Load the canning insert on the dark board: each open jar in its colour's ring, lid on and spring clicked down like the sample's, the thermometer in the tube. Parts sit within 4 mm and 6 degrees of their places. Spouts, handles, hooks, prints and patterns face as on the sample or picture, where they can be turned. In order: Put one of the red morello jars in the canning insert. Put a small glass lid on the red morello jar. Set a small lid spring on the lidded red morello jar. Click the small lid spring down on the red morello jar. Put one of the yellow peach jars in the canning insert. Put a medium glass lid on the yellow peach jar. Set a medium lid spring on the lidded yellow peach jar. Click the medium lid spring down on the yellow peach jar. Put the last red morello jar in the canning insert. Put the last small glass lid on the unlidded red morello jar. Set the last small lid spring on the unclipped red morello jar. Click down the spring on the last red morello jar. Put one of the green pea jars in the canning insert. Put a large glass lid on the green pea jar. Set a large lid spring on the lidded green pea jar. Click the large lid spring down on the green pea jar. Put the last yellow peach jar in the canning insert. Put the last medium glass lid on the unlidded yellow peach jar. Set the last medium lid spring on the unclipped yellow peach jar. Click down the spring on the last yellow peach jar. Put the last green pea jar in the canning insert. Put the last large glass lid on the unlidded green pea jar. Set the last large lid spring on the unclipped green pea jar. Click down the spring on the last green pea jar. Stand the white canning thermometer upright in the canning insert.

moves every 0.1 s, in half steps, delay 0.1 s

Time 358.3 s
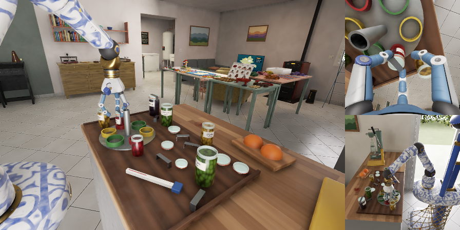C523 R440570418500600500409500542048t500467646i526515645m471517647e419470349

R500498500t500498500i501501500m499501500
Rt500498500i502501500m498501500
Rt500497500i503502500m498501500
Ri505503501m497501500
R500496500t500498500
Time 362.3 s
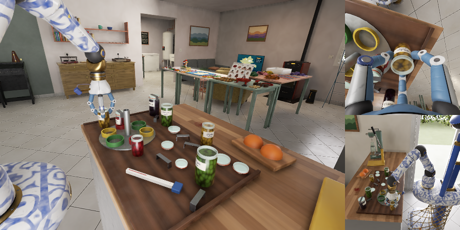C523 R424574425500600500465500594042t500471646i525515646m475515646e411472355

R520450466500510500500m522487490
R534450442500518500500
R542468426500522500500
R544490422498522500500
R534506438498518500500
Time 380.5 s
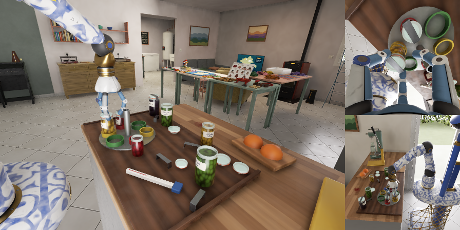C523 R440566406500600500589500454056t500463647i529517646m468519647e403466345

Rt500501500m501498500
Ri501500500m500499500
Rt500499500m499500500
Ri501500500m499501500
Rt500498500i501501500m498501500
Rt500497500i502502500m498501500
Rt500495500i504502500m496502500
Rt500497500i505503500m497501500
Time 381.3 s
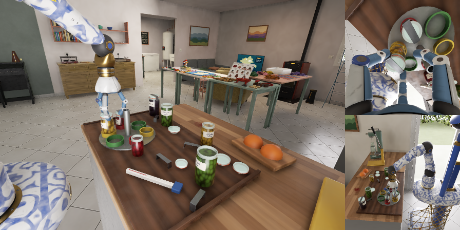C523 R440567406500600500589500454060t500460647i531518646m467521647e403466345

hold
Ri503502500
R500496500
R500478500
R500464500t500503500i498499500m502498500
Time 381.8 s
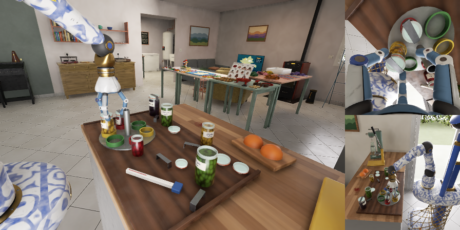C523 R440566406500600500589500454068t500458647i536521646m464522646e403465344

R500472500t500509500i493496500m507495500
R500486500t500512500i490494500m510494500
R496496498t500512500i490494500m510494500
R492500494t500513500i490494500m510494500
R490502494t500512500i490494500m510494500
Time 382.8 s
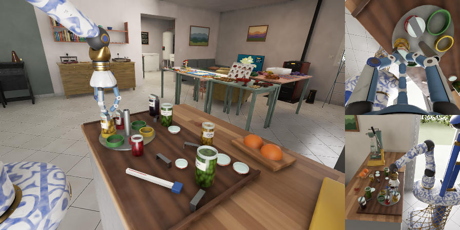C523 R437561404500600500589500454017t500484647i515508647m486508647e402464339

R500500500t500501500i498499500m502499500
Rt500502499i498499499m502499499
Rt500504499i495497498m504497498
Rt500504501i497498501m502499501
hold
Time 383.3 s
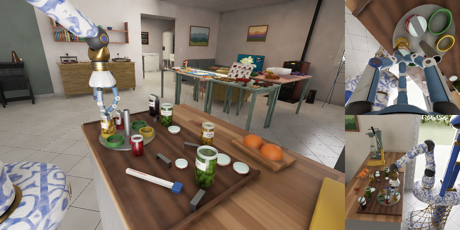C523 R436561404500600500589500454007t500489645i510506645m490506644e402463339

Rt500503501i498499502m501500502
Rt500505500i496498500m504498500
Rt500505500i495497500
Ri495497500m504497500
R500500500i496497499m505497500
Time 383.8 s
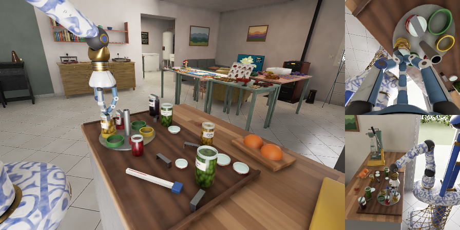C523 R436561404500600500589500454000t500494648i507505648m492505647e402463339

R500508500t500506497i494496496m506496497
R500516500t500505497i494496496m505497497
R500522500t500506497i493496496m506496496
R500528498t500508496i490494494m508494495
hold
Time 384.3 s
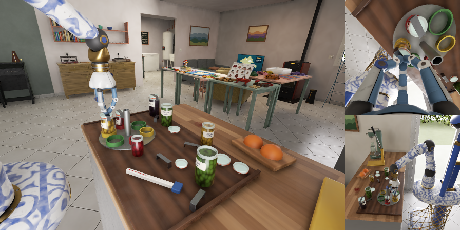C523 R436562404500600501589501454000t500495647i506505648m493505647e402464340

R502528500
R502528500t500508497
hold
R502526500
R502512500t500506498i492494496m506494497
R502500500t500505498i493494496m505495497
R502494500t500495500i502499498m497500499
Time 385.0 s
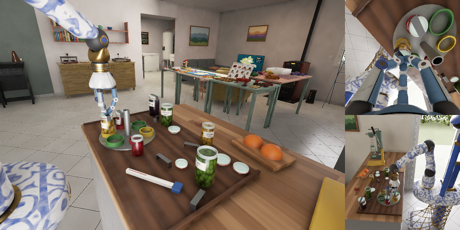C523 R436562404499600500589501454000t500496647i506506648m494506647e402464340

R500490500t500481501i518509500m482509501
R504492502t500467500i527514499m474514500
R510496506t500474499i527515499m474514500
R512500508t500481498i517510499
R512500506t500491499i508505500
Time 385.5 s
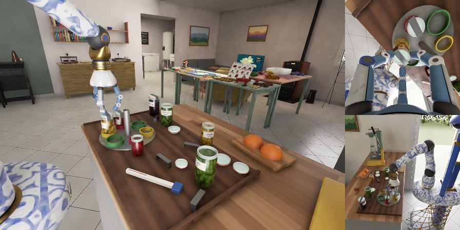C523 R437561405500600500589500454056t500465647i532518647m468518647e403464341

R512500506
R510500506
R506504504
R502508500
R500520498
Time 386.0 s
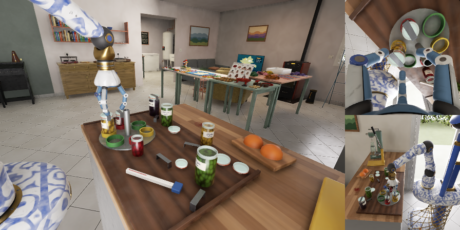C523 R440561406500600500589500454068t500458646i536521647m463521646e403465342

R500532500t500503500i497498500m502499500
R500526500t500505500i496497500m504498500
R500512500m504498500
Ri496498499
Rt500502500i496498499m503498500
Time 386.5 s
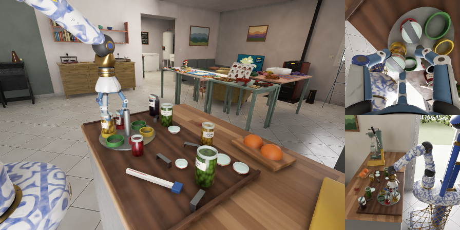C523 R440567406500600500589500454061t500462647i533519647m466520646e403466345

R500494500
R500488500t500503500m503498500
R500490500m503498499
R500494500
Rt500502499m502498499
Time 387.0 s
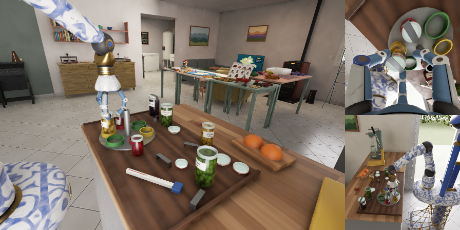C523 R440565406500600500589500454057t500463647i530517646m467520647e403465344

hold
Rt500501500i501500501m501498500
R500506498t500501500i501500500
R500512498m500498500
Rt500501500i499500500m501500500
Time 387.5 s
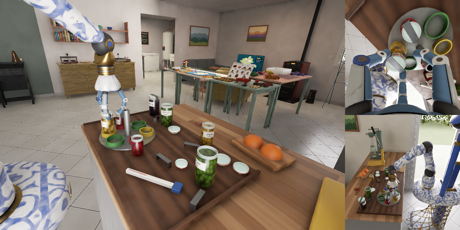C523 R440566406500600500589500454058t500462647i530517646m467520647e403466344

R500498500t500500499i500501500m500501500
Rt500499500i501501500m499501500
Rt500498500i502501500m498501500
Rt500497500i503501500m497501500
Rt500496500i505503500m497501500
hold
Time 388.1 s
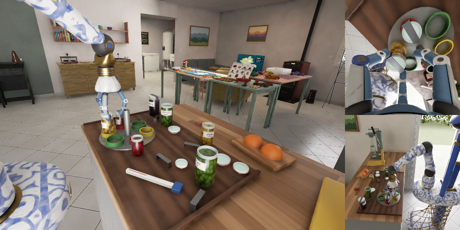C523 R440566406500600500589500454062t500461647i532518646m465521647e403466344

Rm499500500
R500486500i502501500
R500466500t500502500i499499500m502498500
R504450496t500505500i496498500m504497500
R508442492t500505500m505497500
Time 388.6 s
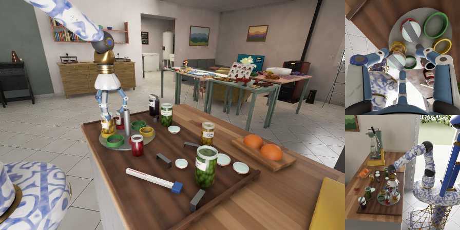C523 R440563406500600500589500454067t500458647i536521646m464521647e403465343

R526456474t500505500i496498500m505497500
R546480450498504500500t500501500i499500500m501499500
R564496432t500503500i497498500m503498499
R572500424500504500500m502499500
R572502422500506500500t500503499m504498499
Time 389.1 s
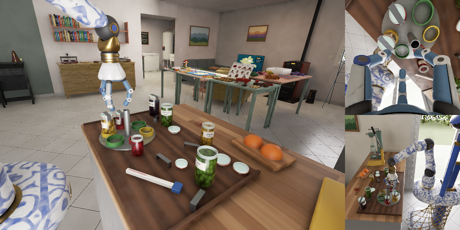C523 R450554396500600500588500452056t500464647i531518646m469518647e406462335

R574506422498506500500t500501500m501500500
R570526428498504500500
R562552434500504500500e516508518
R542556454m499500500
R520546478498502498500
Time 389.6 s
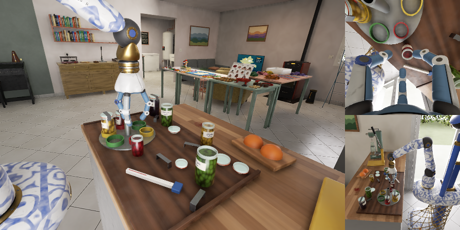C523 R470562375499600500585501448051t500466647i529517646m471517646e412463334

R506526492
R500510500500500498500
hold
hold
hold
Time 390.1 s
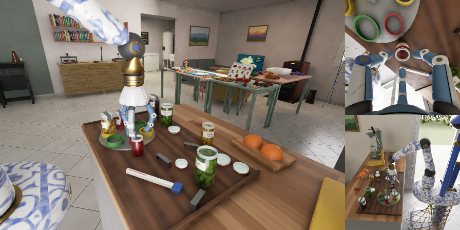C523 R472567373500600500585500447052t500466647i529517646m471517646e412463336

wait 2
R500528500
R502554500t500503500i498499500m502499500
R502550500t500505500i496498500m504498500
R500532500t500505500
R498514498t500505500i496498500m504498500
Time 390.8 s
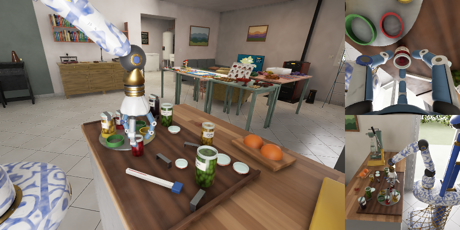C523 R472575374500600500585500447047t500469647i528516646m472516646e415466341

R500502500t500505500i496498500m504498500
Rt500505500i496498500m504498500
Rt500503500i496498500m504498500
Rt500506497i493495497m507496497
Rt500512495i485491493m515491493
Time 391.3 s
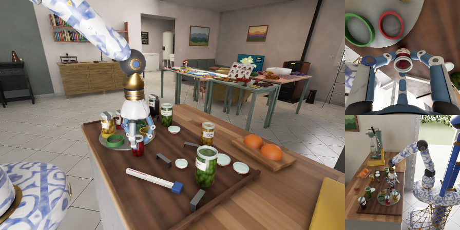C523 R472577373500600500585500447038t500475647i524514647m476514647e415466342

R500496500t500518491i479487488m522487488
R500478502500492500500t500517492i479488489m521488489
R498460504500484500500t500516493
R498452506500474500500
R498454510500466500500
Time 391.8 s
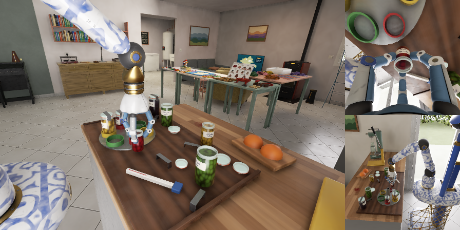C523 R471571374500600500589500455035t500476646i522513646m478513646e414465339

R498472510500464500500
R496490510500464500500
R496498510500464500500
R498500510500464500500
R498500508500466500500
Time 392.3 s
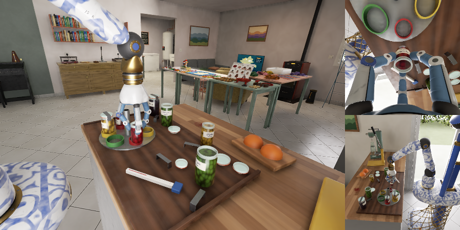C523 R471566377500600500600500491035t500476646i522513646m478513646e413463336

R496498508500466502500
R496498508500464500500
R498500510500464500500
R498500510500466500500
R498500510500464500500
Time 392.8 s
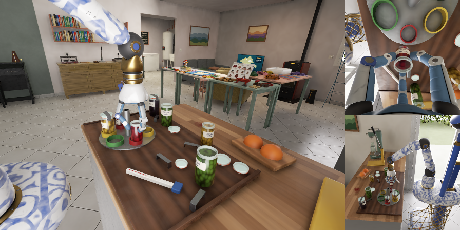C523 R470566379500600500598500522035t500476646i522513646m478513646e414464336

R496498508500464500500
R496498510500466500500
R496498510500466500500
R498500508500464500500
R498500508500464500500
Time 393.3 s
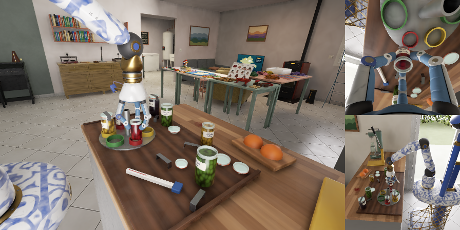C523 R469566382500600500584500554035t500476646i522513646m478513646e415464336

R498498510500464500500
R496498510500464500500
R496498508500466500500
R498498510500466500500
R498500510500464500500
